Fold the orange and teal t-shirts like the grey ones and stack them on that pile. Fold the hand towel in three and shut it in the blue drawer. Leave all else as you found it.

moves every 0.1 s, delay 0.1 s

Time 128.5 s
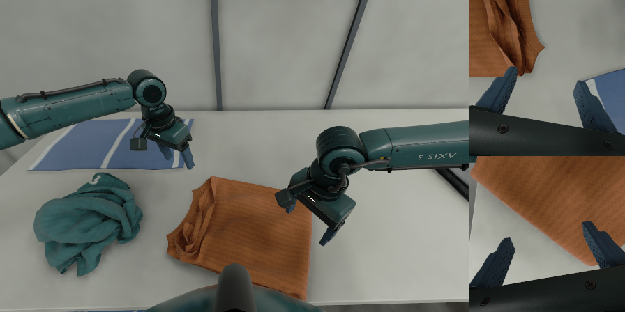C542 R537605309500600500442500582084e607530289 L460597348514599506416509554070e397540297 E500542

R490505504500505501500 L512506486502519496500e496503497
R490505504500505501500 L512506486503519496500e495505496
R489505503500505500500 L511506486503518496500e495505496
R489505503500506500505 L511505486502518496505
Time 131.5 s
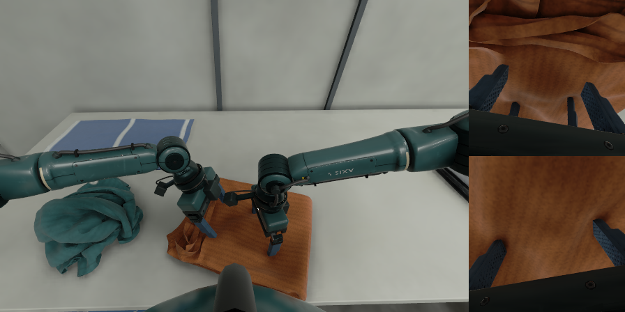C542 R516625315500600501475499597107e585542304 L487617319541591489526500597091e398557295 E500542

L500511500
L500513500
L499512501
L495508502
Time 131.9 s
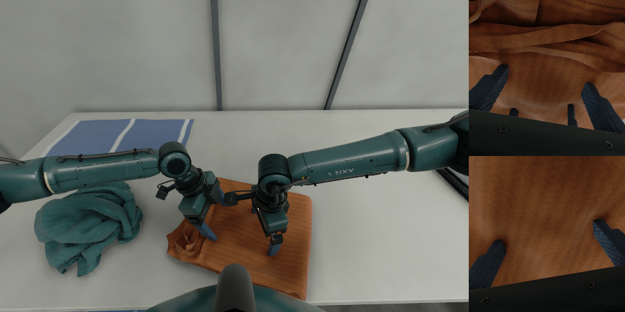C542 R516625315500600501475499597107e585542304 L487621319541591489525500597091e398559295 E500542

L490503503500500500497
L486501504500500500509
L486501504
L487501504
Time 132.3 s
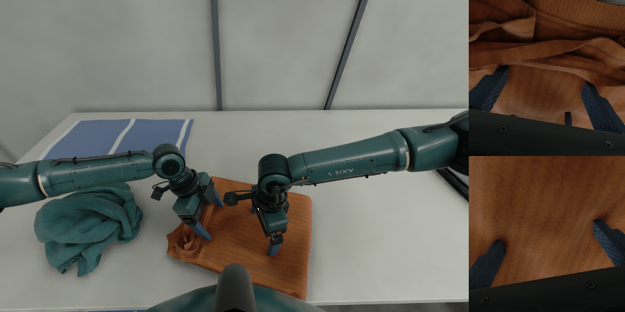C542 R516625315500600501475499597107e585542304 L483623321541591490526500597090e396560293 E500542

L487501504
L486501504499500500500
L486502504e493495496
L486502504
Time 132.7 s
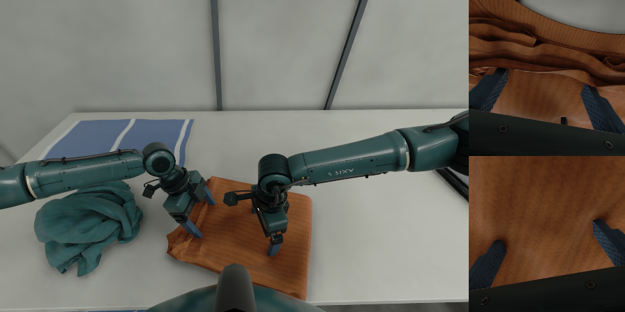C542 R516625315500600501475499597107e585542304 L477623322541591489525500597090e393559291 E500542

L486501504
L485500504
L486501504
L486501504
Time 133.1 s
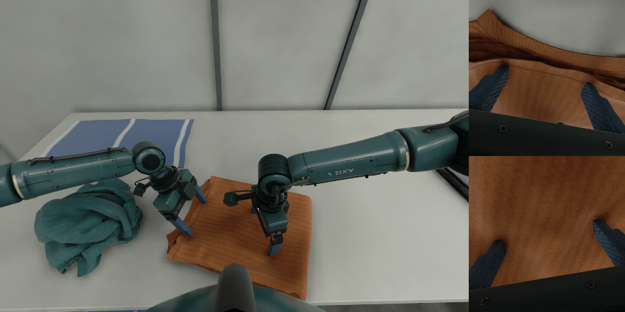C542 R516625315500600501475499597107e585542304 L471623324541591489526500597090e390558288 E500542

L485501504
L485501504
L486501504
L486501504
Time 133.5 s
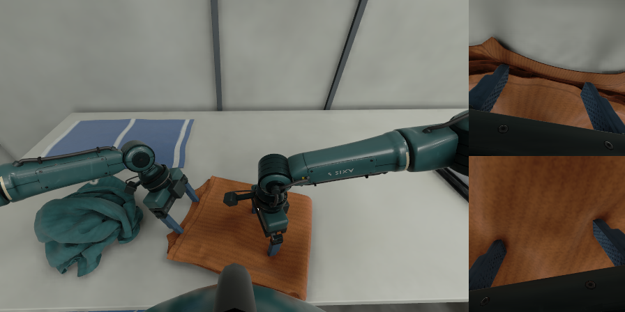C542 R516625315500600501475499597107e585542304 L464624325541591489525500597090e387557286 E500542

L486498504500500501500
L488485504501500505500
L491469504503500509500
L491462503504500511500
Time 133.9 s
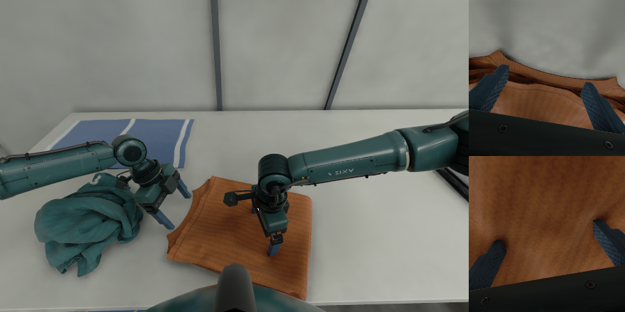C542 R517625315500600501475499597107e585542304 L459619327537592490526500597090e385555284 E500542

L490463500503500511497
L486469489502499510497e492478496
Re498497501 L482476476502498508500
L479479469501498507500
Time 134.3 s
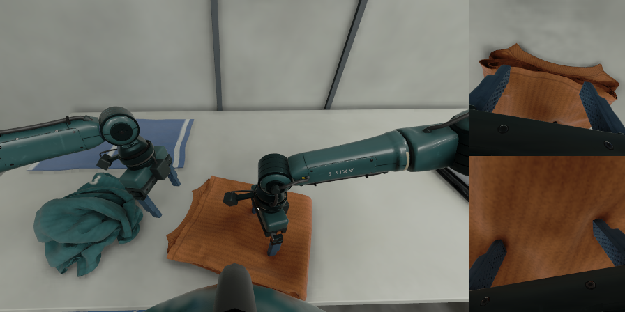C542 R516625315500600501475499597107e585542304 L454605324522597494525500597087e383546284 E500542

L479480468501498507497
R501503500499500500500 L479480469501498507500
L479480468501498507500
L480480468501498506500
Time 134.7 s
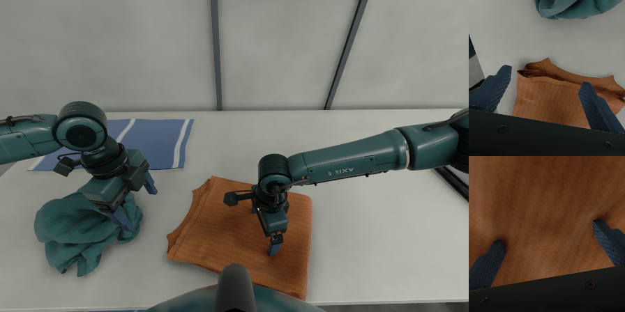C542 R516625316500600501475499597107e585541304 L445596310512599497522500598084e375541275 E500542

L480479469501498506496
L479479468501498507500
L480481471501498507500
L488488482500498504500
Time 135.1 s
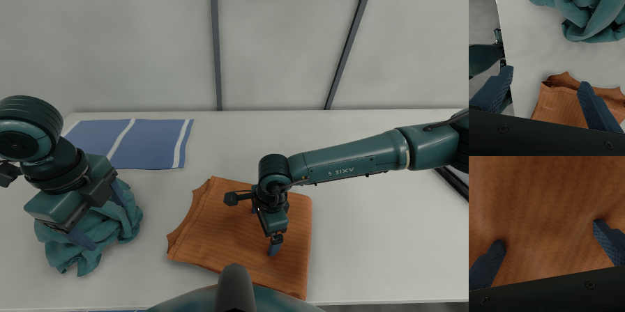C542 R516625316500600501475499597107e585541304 L436587296502600500519499598080e369537264 E500542

L496496494
hold
hold
R503502505499497500500
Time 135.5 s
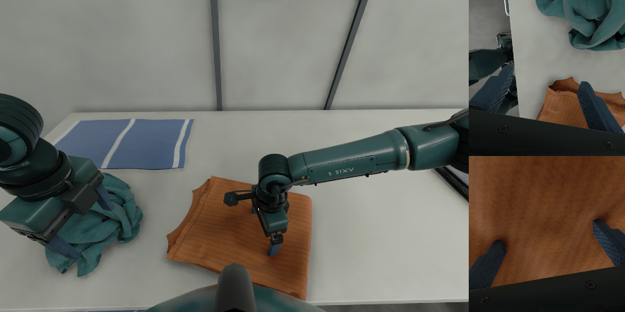C542 R516625316500600501475499597107e585541304 L434585293500600500518500598080e368536260 E500542

R506502511499494500500
R507502515499493499500
R507502515500492499500
R507502514500492500500
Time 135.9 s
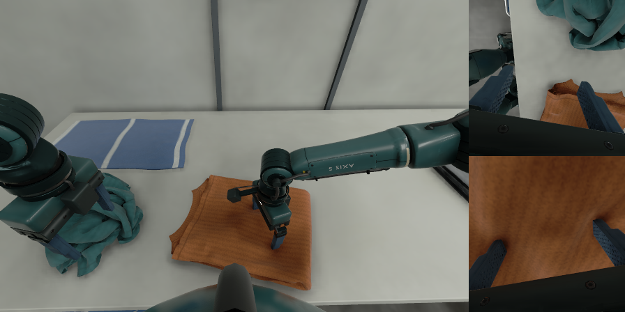C542 R518625320500600500466500594107e586541304 L434585293500600500518500598080e368536260 E500542

R508502514499492500500
R508502514499493500500
R507502514500493500500
R506502512500491499500
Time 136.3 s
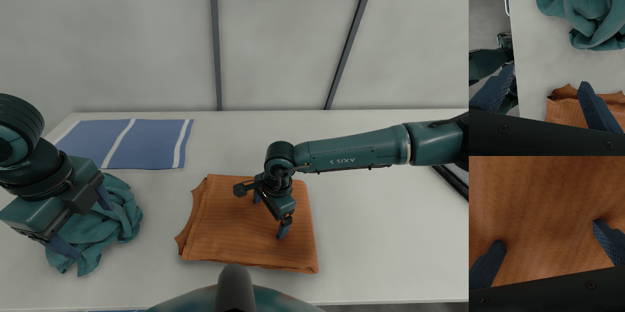C542 R521625326499600500456499590107e587541303 L434585293500600500518500598080e368536260 E500542

R506502510499490499500
R506502508499489500500
R506502508500489500500
R506502508500490500500
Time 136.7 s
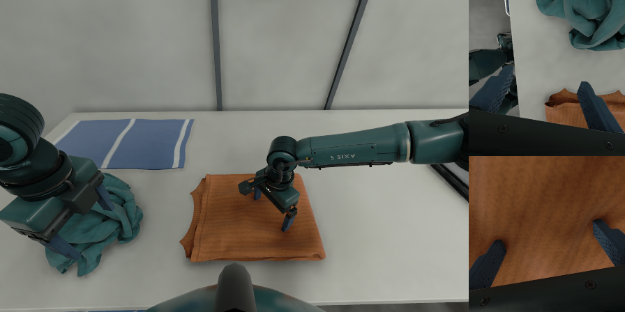C542 R523625330499600500443499582107e587541303 L434585293500600500518500598080e368536260 E500542

R506502508500490499500
R506502508500489499500
R506502508499489500500
R506502508499489500500
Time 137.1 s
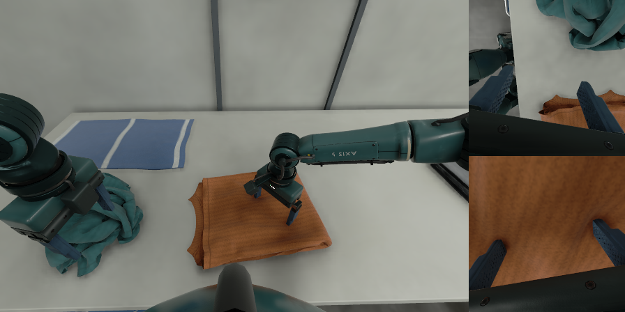C542 R526625333500600501431499572107e588541303 L434585293500600500518500598080e368536260 E500542

R506502508500489499500
R506502508500489499500
R506502508500489500500
R505503506500489500500
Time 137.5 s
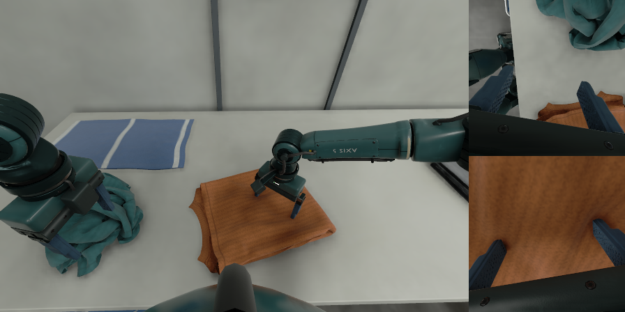C542 R528625336500600500420500561107e588541303 L434585293500600500518500598080e368536260 E500542

R505502504500489499500
R505502503500488499500
R506502502499488500500
R506502502499488500500
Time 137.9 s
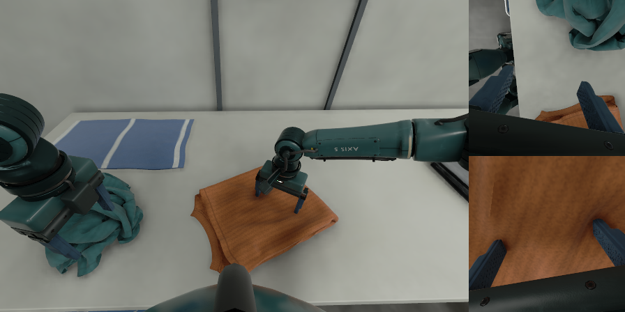C542 R529625338500600501411499546107e589541302 L434585293500600500518500598080e368536260 E500542

R506503502500488499500
R505503502500488499500
R505502502499488500500
R505502502499488500500
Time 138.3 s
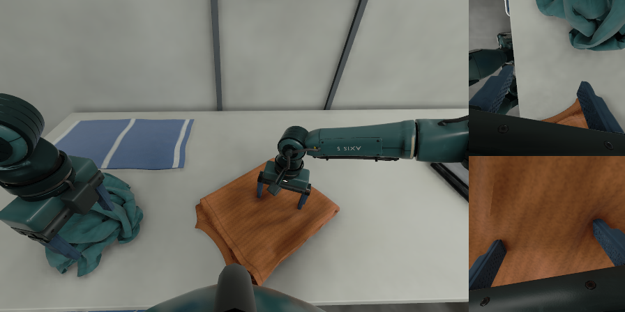C542 R531625339500600501405499531107e590542302 L434585293500600500518500598080e368536260 E500542

R505502502500488499500
R505502502500487499500
R506502502500487499500e502497499
R506503502500488500500e502497499
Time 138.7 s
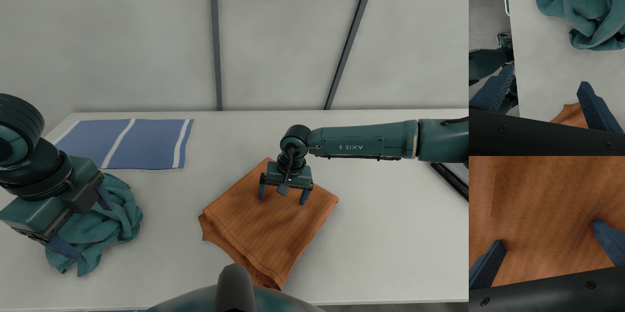C542 R533625340500600500401500513107e591542301 L434585293500600500518500598080e368536260 E500542

R505502501500488500500
R505502499499488499500
R504502497499488499500
R503502496500488500500
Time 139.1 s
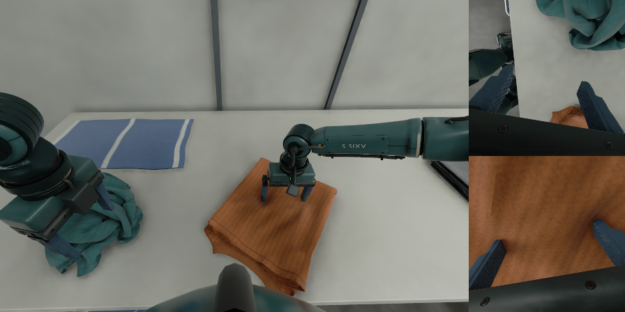C542 R535625341500600500400500497107e591540301 L434585293500600500518500598080e368536260 E500542

R503502495500488500500
R503502495500488499500
R503502495500488499500
R503502495499487499500
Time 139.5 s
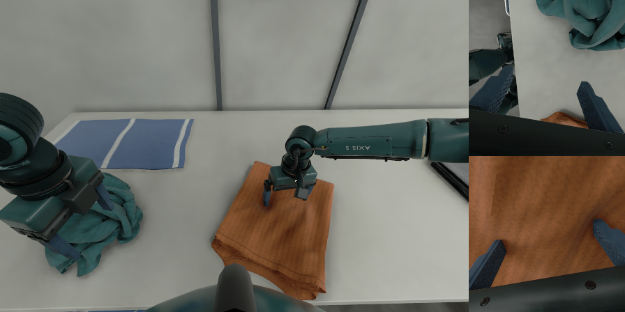C542 R535625339500600501402500480107e593540300 L434585293500600500518500598080e368536260 E500542

R503502495499487500500
R503502495500488500500
R503502496500488500500
R503502496500488499500
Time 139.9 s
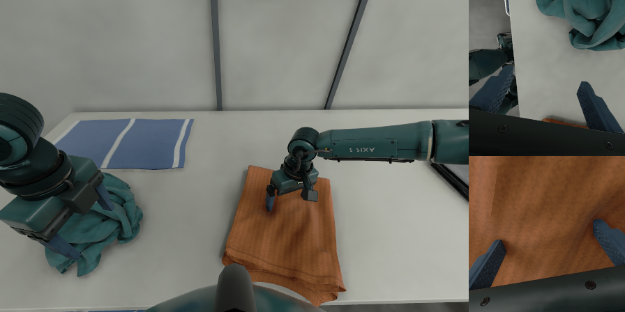C542 R536625337499600500408500461107e595540299 L434585293500600500518500598080e368536260 E500542

R502502495500489499500
R502502496499493500500
R502503498499497500500
hold
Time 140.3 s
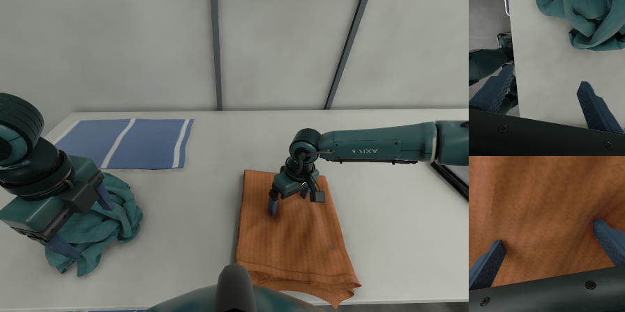C542 R537625336499600500412499452107e595540299 L434585293500600500518500598080e368536260 E500542

R501502499500499499500
hold
hold
R501502495500498500500
R501502490500495500500
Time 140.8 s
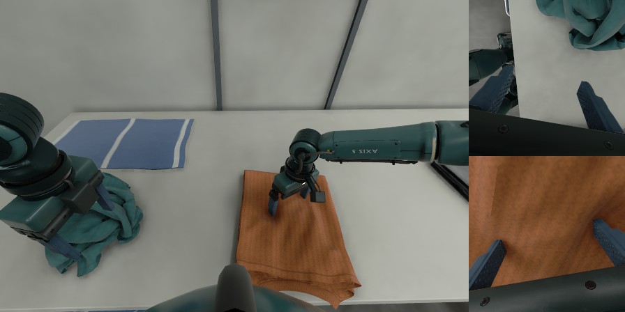C542 R537625336500600500413500452107e595540299 L434585293500600500518500598080e368536260 E500542

R501502487499494499500
R501502487499495499500
R500502486500495500500
R501502486500495500500
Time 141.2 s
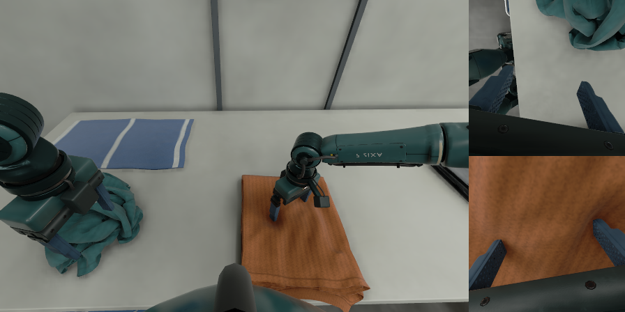C542 R537625332500600500416500446107e597540298 L434585293500600500518500598080e368536260 E500542

R501502485
R501502483
R500502481499499499500e504496498
R501502481
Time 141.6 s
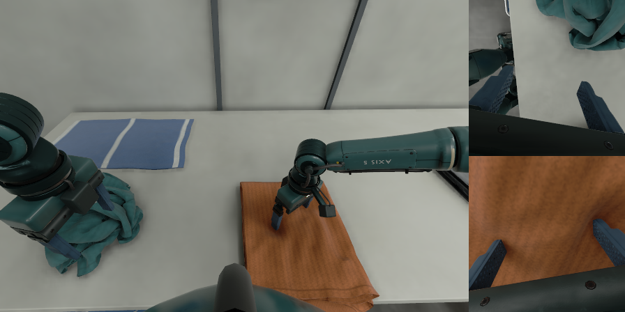C542 R537625326499600501418500442107e599539296 L434585293500600500518500598080e368536260 E500542

R501502481
R501502481
R500502481
R500502481
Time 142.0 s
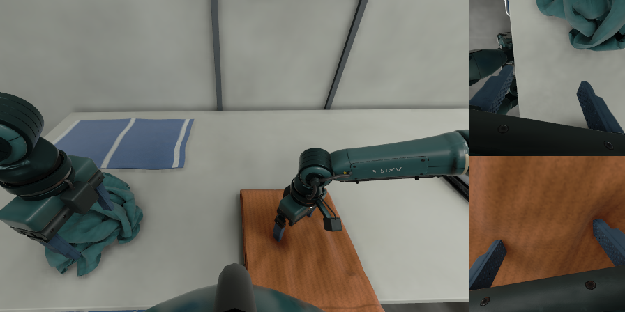C542 R537625318500600500419500442107e601538295 L434585293500600500518500598080e368536260 E500542

R501502480
R501502482
R501502488
hold
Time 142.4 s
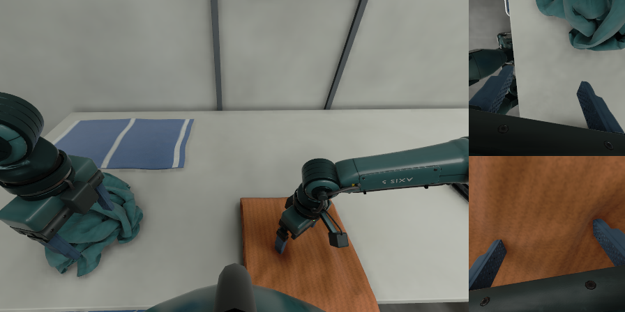C542 R537625311500600500419500442107e603539294 L434585293500600500518500598080e368536260 E500542

hold
hold
hold
hold
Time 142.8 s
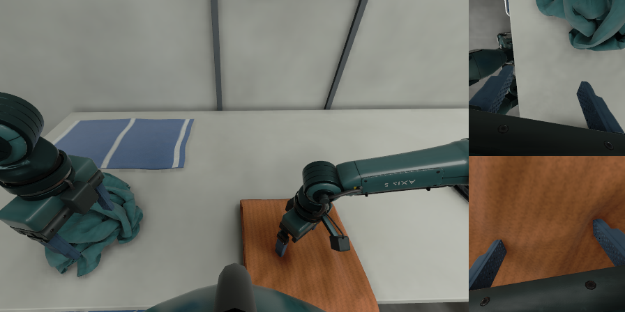C542 R537625310500600500419500442107e603539293 L434585293500600500518500598080e368536260 E500542

hold
hold
R501492499
R501482499
R500476499
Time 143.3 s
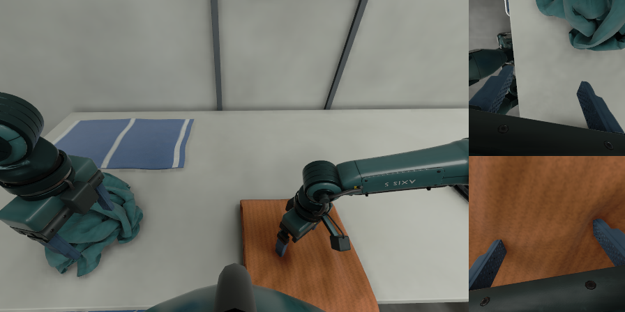C542 R537624310500600500419500442107e603538293 L434585293500600500518500598080e368536260 E500542

R502476499500501500500
R512479498500508500500
R524482496500515500500
R529483495500518500500e524489474
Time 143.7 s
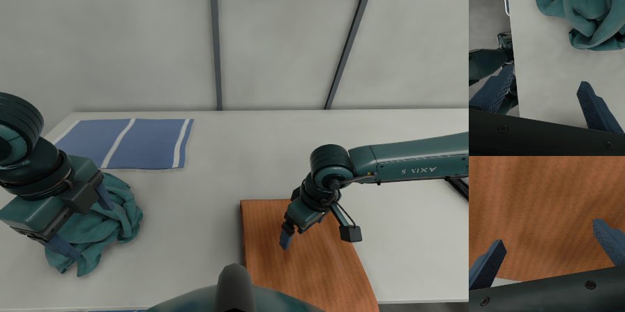C542 R539614309500600500416500446107e607533290 L434585293500600500518500598080e368536260 E500542

R530484495500518500500e523491472
R530484495500518499500
R530484496500519499500
R530484495500519500500
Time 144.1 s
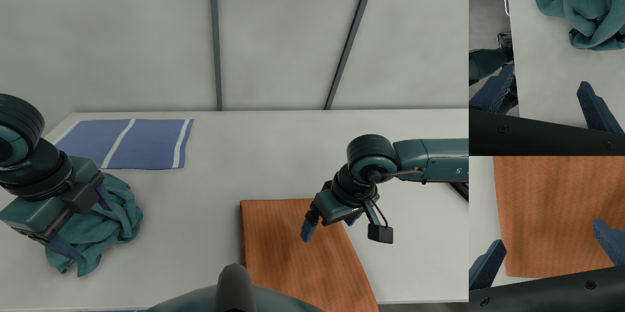C542 R552607307500600500405500470107e618531277 L434585293500600500518500598080e368536260 E500542

R529484495499518500500
R529484495499518500500
R530483496500519499500
R530484495500518499500
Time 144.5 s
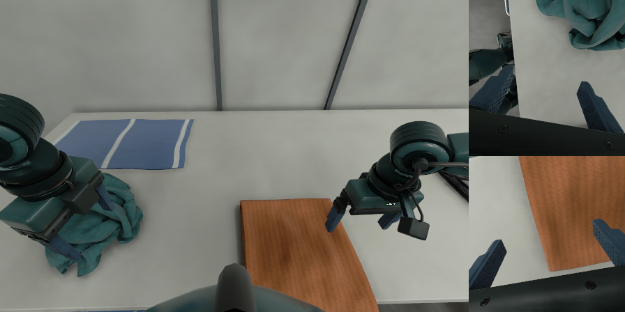C542 R564600305499600500400499498107e626531263 L434585293500600500518500598080e368536260 E500542

R529484495500518500500
R530484495500519500500
R528485495500517499500
R517491497499510499500
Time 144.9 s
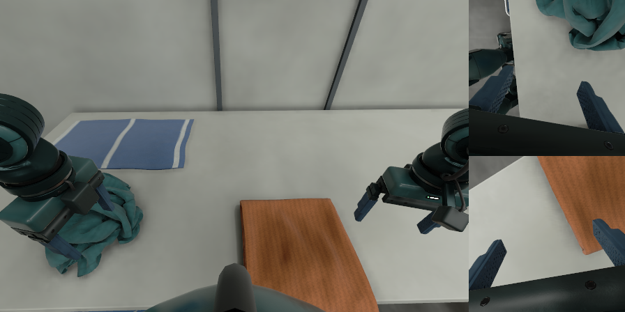C542 R577592302499600501403499526107e630534249 L434585293500600500518500598080e368536260 E500542

R506497500
hold
R500500500500500500500
hold
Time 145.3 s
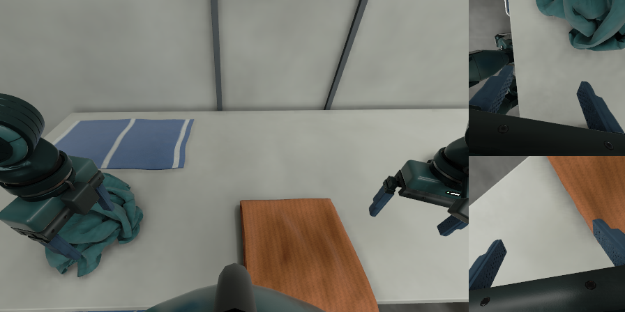C542 R582590302500600500406500534107e631535245 L434585293500600500518500598080e368536260 E500542

hold
B495498500
B486494500
B476489500
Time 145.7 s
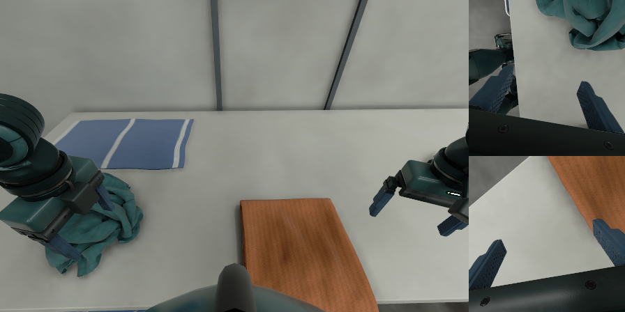C542 R582590302500600500406500535107e631535245 L434585293500600500518500598080e368536260 E500542

B467485499
B459481499
B452478499
R500500499 B447475499
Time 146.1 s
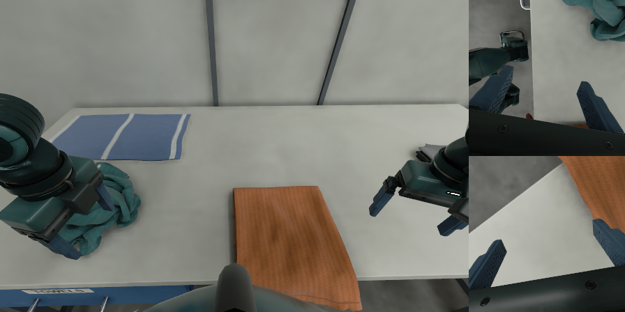C542 R582590302500600500406500535107e631535245 L434585293500600500518500598080e368536260 E500542

B443473499
B439472499
B438472499
B439472499
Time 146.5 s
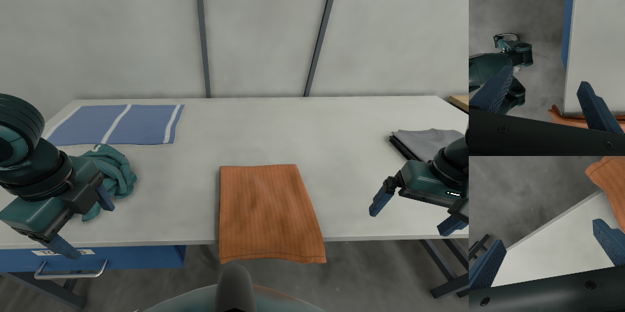C542 R582590302500600500406500535107e631535245 L434585293500600500518500598080e368536260 E500542

B442473499
B445475499
B450477499
B457480500
